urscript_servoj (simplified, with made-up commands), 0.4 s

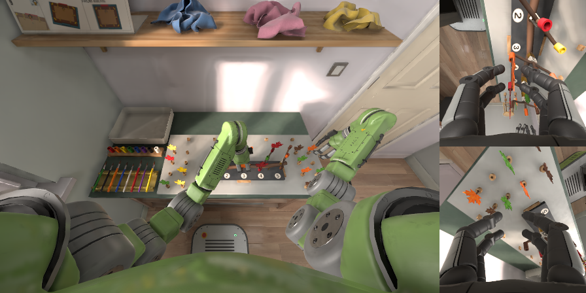R joints 43 17 45 50 135 146 -60, 488 -505 1024, 13 17 -98, -81 59 0, 34, tips 19 -25 146, 18 25 147, -18 25 146, -18 -25 146. L joints -37 2 34 89 130 151 -19, 409 -118 1030, 3 -28 -96, 100 -1 3, 27, tips 19 21 147, 18 -21 147, -18 -21 146, -18 21 146. Torso joints 820. Base. Head 0 57. Camera 104 -3 1654, 54 0 -84, 0 -100 0
right: servoj([0.7501, 0.2890, 0.7789, 0.8706, 2.3503, 2.5461, -1.0551])
right: rq_move(187)
right: set_thumb([0.019, -0.025, 0.146])
right: set_index([0.018, 0.025, 0.147])
right: set_middle([-0.018, 0.025, 0.146])
right: set_ring([-0.018, -0.025, 0.146])
left: servoj([-0.6531, 0.0296, 0.6012, 1.5618, 2.2763, 2.6311, -0.3340])
left: rq_move(201)
left: set_thumb([0.019, 0.021, 0.147])
left: set_index([0.018, -0.021, 0.147])
left: set_middle([-0.018, -0.021, 0.146])
left: set_ring([-0.018, 0.021, 0.146])
set_torso([0.820])
set_base([0.000, 0.000, 0.0000])
set_head([0.0002, 0.9954])

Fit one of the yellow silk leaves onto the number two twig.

right: servoj([0.7493, 0.2877, 0.7804, 0.8713, 2.3491, 2.5472, -1.0552])
left: servoj([-0.5754, -0.0736, 0.9342, 1.4084, 2.0903, 2.8818, -0.5993])
left: rq_move(200)
left: set_index([0.018, -0.021, 0.146])
set_base([0.000, 0.000, -0.0001])
set_head([-0.0014, 0.9956])
